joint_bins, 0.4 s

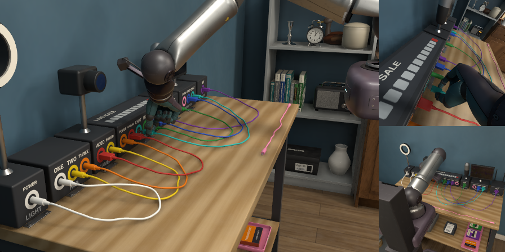R joints 5 73 46 78 89 -82 -12, 632 92 850, 33 -1 -95, -5 -100 -1, 4, tips 15 31 124, 16 55 125, 7 45 63, -10 42 56, -22 41 51. Torso joints 727. Base. Camera 184 998 1196, 33 -89 -32, -94 -35 0

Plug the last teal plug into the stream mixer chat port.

129 128 129 128 129 129 129 0 128 128 128 128 128 128 128 128 128 128 128 128 128 128 128 128 128 128 128
